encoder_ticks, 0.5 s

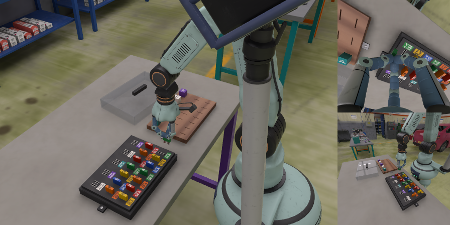R joints -1 1 138 -1 35 -89, 293 1 105, -1 -1 -100, 0 100 -1, 0, tips 0 -9 144, 5 5 143, -5 5 143. Torso joints 289. Base. Camera -170 766 904, 40 -68 -62, -86 -51 0
2041,2062,3613,2035,2442,1040,0,0,-9,144,5,5,143,-5,5,143,289,0,0,2048

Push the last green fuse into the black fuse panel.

1965,2112,3619,2030,2387,1120,29,0,16,126,-23,-13,116,22,-12,117,289,0,0,2048
